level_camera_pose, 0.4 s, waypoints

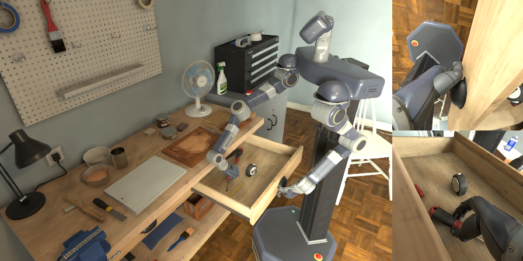R 136 1035 1196, -10 92 38, 99 14 -8, 21, tips 14 24 124, 24 62 125, 7 58 126, -10 43 56, -22 42 51. L 414 1029 1096, -16 19 97, -3 -98 19, 0, tips 54 -89 73, 20 -38 108, 5 -39 105, -16 -134 108, -35 -118 92. Camera 1057, -3 51 86, 100 7 0
R534759549490592538599514492021t500500500i500500500m500500500r500500500l500500500 L603757524484519597497402519000t500500500i500500500m500500500r500500500l500500500

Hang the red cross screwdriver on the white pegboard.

R537759547496593537596513477006t503512498i499496499m499492497 L604757524484519597497402519000t500501500i500509497m502507496r500501500
